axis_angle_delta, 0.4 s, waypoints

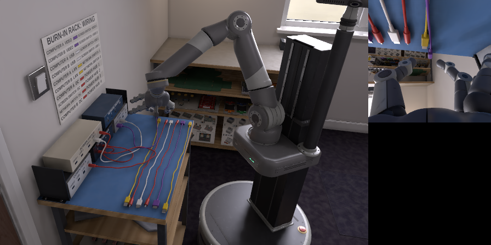R 429 -355 49, -17 -55 -82, 92 -38 6, 49, tips 0 -46 176, 30 124 157, 0 27 178, -30 124 157. Base. Camera 811 856 756, -34 -78 -52, -92 38 3

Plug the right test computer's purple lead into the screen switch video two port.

position: 0.3 0.6 -0.3; rotation: -0.94 0.25 0.22 7.8; gripper: 2.8; thumb: 0.0 2.0 0.0; index: 0.0 0.1 0.0; middle: 0.0 -0.3 0.0; ring: 0.0 0.0 0.0
base: 0.0 0.0 0.0
